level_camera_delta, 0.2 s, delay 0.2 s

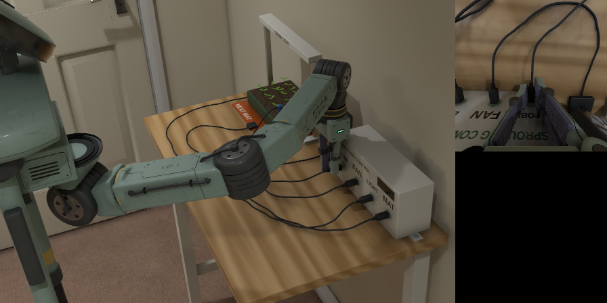R 172 928 1340, -1 100 -1, -35 0 94, 13. Camera 1811, -5 54 84, 100 9 0

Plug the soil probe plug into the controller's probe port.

R508500503501500499487
